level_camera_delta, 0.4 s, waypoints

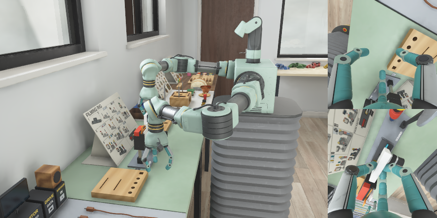R -86 458 1372, -4 100 5, 97 5 -25, 9, tips 0 -22 147, 8 4 144, -5 5 145. L -39 552 1010, 0 100 0, -76 0 -65, 70, tips 0 43 147, 37 -21 147, -37 -21 146. Base. Camera 670, -1 30 95, 100 2 0

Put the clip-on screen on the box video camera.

R499505500500500500491t500521489i497488495m508483491 L500500500500500500501i500500500m500500500 B500500500
